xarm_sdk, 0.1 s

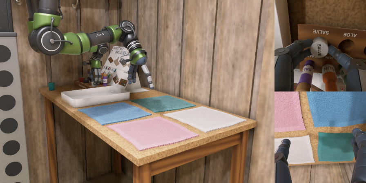R 399 -281 948, 17 0 -98, 0 100 0, 126, tips 0 -75 146, 12 74 147, -12 74 147. L 436 262 862, -8 -2 -100, 1 100 -2, 29, tips 0 23 145, 12 -23 146, -12 -23 147. Base. Camera -261 -1185 1167, 56 80 -22, 82 -58 1
right.set_servo_cartesian([399.0, -280.6, 948.0, -180.0, 10.0, -179.9])
right.set_gripper_position(850)
right.move_thumb(0.0, -74.9, 145.6)
right.move_index(11.5, 73.6, 146.7)
right.move_middle(-11.5, 73.7, 146.7)
left.set_servo_cartesian([435.6, 262.4, 862.3, -179.0, -4.6, 179.2])
left.set_gripper_position(197)
left.move_thumb(0.0, 23.2, 144.9)
left.move_index(11.5, -23.0, 146.1)
left.move_middle(-11.5, -23.3, 146.6)
base.move(0.0, 0.0, 0.0)

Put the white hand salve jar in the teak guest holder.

right.set_servo_cartesian([399.0, -280.7, 948.0, -180.0, 10.1, -179.9])
right.move_middle(-11.5, 73.6, 146.8)
left.set_servo_cartesian([435.1, 262.2, 859.8, -179.0, -4.5, 179.2])
left.set_gripper_position(99)
left.move_thumb(0.0, 11.2, 140.9)
left.move_index(11.5, -13.1, 143.1)
left.move_middle(-11.5, -12.5, 143.6)
base.move(0.1, 0.0, 0.0)
